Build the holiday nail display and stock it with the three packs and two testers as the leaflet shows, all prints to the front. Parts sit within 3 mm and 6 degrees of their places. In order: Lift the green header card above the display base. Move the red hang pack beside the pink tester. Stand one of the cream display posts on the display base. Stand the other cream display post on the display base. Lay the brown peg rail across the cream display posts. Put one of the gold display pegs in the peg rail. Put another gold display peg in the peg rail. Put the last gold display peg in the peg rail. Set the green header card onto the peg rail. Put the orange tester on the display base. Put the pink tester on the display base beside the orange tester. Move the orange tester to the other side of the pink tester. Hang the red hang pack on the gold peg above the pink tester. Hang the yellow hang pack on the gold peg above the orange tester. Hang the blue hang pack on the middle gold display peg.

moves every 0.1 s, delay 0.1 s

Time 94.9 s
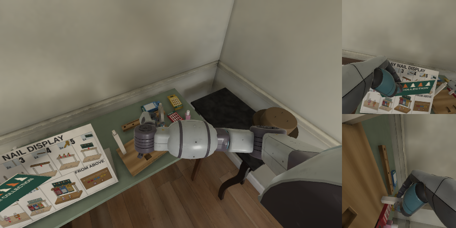C550 R487660371555565552434495575004t522540653i525573655m509556579e589624320 L378612272556568548565500424000t522449653i525431654m509444579e400611121

hold
hold
hold
Rt502508498i501492498
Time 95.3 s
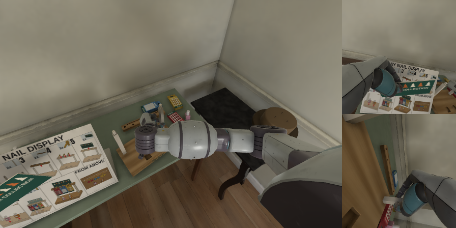C550 R487661371555565553434495575004t522540653i525573655m509556579e589624321 L378613272556568548565500424000t522449653i525431654m509444579e400611121

Rt501503499i500497499
Rt500499500i500500499
Ri500501500
Rt500499500
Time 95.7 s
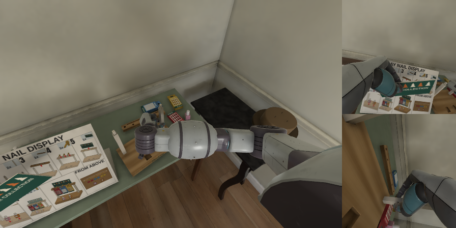C550 R487661371555565553434495575006t522539653i524574655m509556579e589624321 L378613272556568548565500424000t522449653i525431654m509444579e400611121

Rt500499500i500501500
Rt500497500i500502500
Rt500493500i499508499m500499504
Rt499490500i498511500m500498509
